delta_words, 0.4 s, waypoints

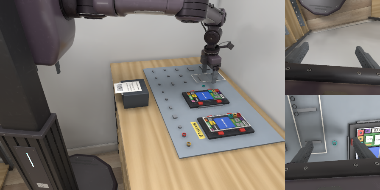R 343 519 869, 14 99 3, 20 0 -98, 92. L -480 537 917, 0 100 0, -100 0 9, 110. Base. Camera 588, 1 60 80, 100 -2 0

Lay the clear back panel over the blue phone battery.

R right 24 down 17 away 68 tipnear 2 tipleft 8 L left 1 tipaway 0 B500500500
